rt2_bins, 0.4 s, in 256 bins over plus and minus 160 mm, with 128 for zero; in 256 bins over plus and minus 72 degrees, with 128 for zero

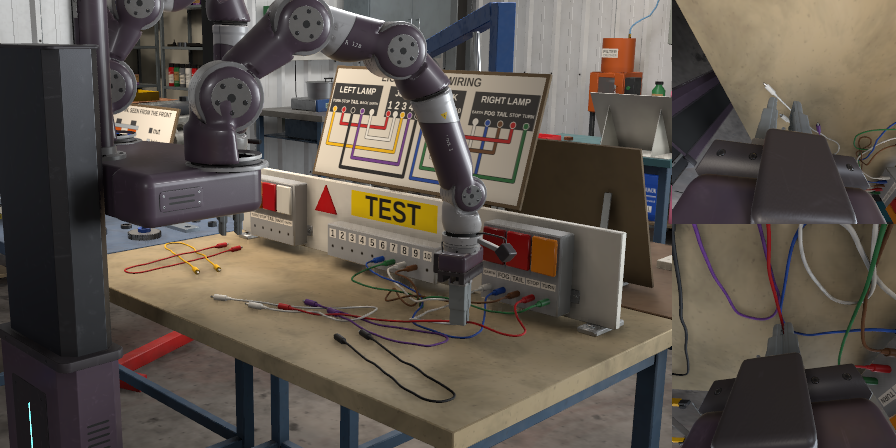R 423 -374 41, 0 0 -100, 95 30 0, 3. L 287 113 141, 0 2 -100, 92 -39 -1, 21. Base. Camera -748 -1298 530, 67 71 -21, 73 -69 0

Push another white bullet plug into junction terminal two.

0 128 128 128 128 128 128 255 118 64 95 133 126 193 198 128 128 128
